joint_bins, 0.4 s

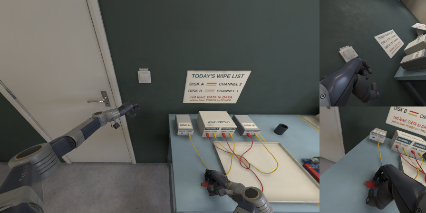R joints 86 -22 -36 111 28 -83 -44, 358 -235 5, 1 37 -93, 100 -4 0, 16, tips 17 25 106, 17 69 107, 7 43 74, -10 40 66, -22 39 60. L joints 33 69 -91 38 -6 41 74, 730 148 174, 47 -53 -71, -47 53 -71, 15, tips 17 -25 106, 17 -69 107, 6 -43 75, -10 -40 66, -21 -39 60. Torso joints 660. Base. Head 0 37. Camera 120 2 685, 79 0 -61, 0 -100 0

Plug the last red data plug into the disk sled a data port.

132 124 127 122 126 134 121 42 128 128 128 128 128 128 128 128 128 128 128 128 128 128 128 128 128 128 127 128 128 128 42 128 128 128 128 128 128 128 128 128 128 128 128 128 128 128 128 128 128 128 128 128
